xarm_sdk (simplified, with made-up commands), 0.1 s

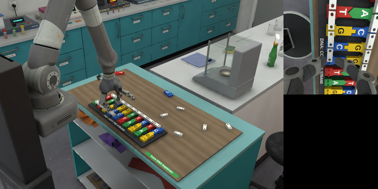R 436 10 93, 3 -1 -100, 98 -18 3, 18, tips 0 -22 176, 30 122 159, 0 20 178, -30 121 160. Base. Camera -447 -903 945, 66 53 -53, 63 -78 0
arm.set_servo_cartesian([435.9, 10.0, 92.5, 178.4, 0.1, 79.8])
arm.set_gripper_position(101)
arm.move_thumb(0.0, -21.8, 176.0)
arm.move_index(30.3, 122.3, 159.0)
arm.move_middle(0.0, 19.6, 178.4)
arm.move_ring(-30.3, 120.7, 160.3)
base.move(0.0, 0.0, 0.0)

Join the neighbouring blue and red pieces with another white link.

arm.set_servo_cartesian([435.9, 10.1, 135.8, 178.6, 0.2, 79.8])
arm.set_gripper_position(110)
arm.move_thumb(0.0, -21.9, 175.9)
arm.move_index(30.3, 124.4, 157.5)
arm.move_middle(0.0, 20.1, 178.4)
arm.move_ring(-30.3, 124.5, 157.3)
base.move(-0.2, 0.0, 0.0)
